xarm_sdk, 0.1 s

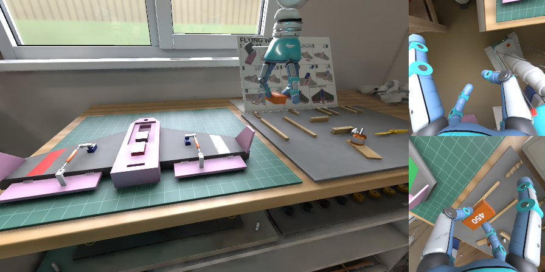R 413 -473 121, -1 0 -100, -47 -88 1, 26, tips 0 -18 123, 85 0 116, 0 21 123, -86 0 117. L 398 254 196, 0 0 -100, 24 -97 0, 26, tips 0 20 123, 96 0 108, 0 -19 123, -93 0 111. Base. Head -36 28. Camera 151 -53 232, 72 -52 -46, -58 -81 0
right.set_servo_cartesian([412.7, -472.7, 121.3, 179.5, 0.6, -28.1])
right.set_gripper_position(176)
right.move_thumb(0.0, -18.1, 123.1)
right.move_index(85.2, 0.0, 116.4)
right.move_middle(0.0, 21.4, 122.9)
right.move_ring(-85.9, 0.0, 116.7)
left.set_servo_cartesian([397.9, 253.6, 195.8, 180.0, 0.1, 13.9])
left.set_gripper_position(175)
left.move_thumb(0.0, 19.9, 123.2)
left.move_index(95.9, 0.0, 108.4)
left.move_middle(0.0, -19.5, 123.3)
left.move_ring(-93.1, 0.0, 111.3)
base.move(0.0, 0.0, 0.0)
head.move(-35.6, 27.6)

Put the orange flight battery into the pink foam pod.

right.set_servo_cartesian([444.8, -417.1, 122.1, 179.9, 0.5, -27.2])
right.set_gripper_position(77)
right.move_thumb(0.0, -13.4, 121.3)
right.move_index(85.3, 0.0, 116.3)
right.move_middle(0.0, 15.0, 121.0)
right.move_ring(-86.2, 0.0, 116.1)
left.set_servo_cartesian([397.9, 253.4, 196.5, 179.9, 0.1, 13.9])
left.set_gripper_position(173)
left.move_thumb(0.0, 20.0, 123.2)
left.move_middle(0.0, -19.6, 123.3)
left.move_ring(-96.4, 0.0, 108.1)
base.move(-0.1, 0.0, 0.0)
head.move(-35.5, 27.6)
